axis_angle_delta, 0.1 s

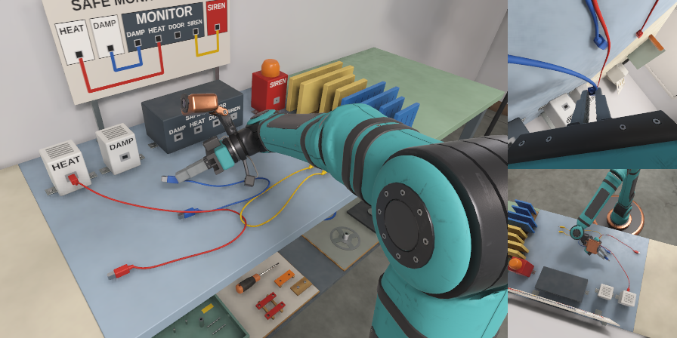R 637 -212 66, 54 75 -37, -62 66 43, 12. Camera 166 212 579, 43 -66 -62, -82 -57 4

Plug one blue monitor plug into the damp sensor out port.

position: 1.2 0.0 0.3; rotation: 0.72 0.41 -0.57 12.4; gripper: 0.6
